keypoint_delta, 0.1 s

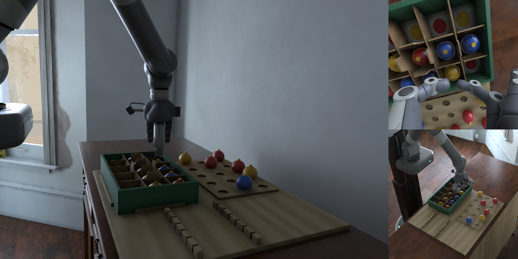R -104 235 893, 0 100 4, -12 -4 99, 13, tips 0 -19 158, 30 124 158, 0 17 160, -30 124 157. Base. Camera 1277, 1 17 99, 100 -5 0

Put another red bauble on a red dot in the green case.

R515477513500501500500501500t500500500i500500500m500500500r500500500 B500500500
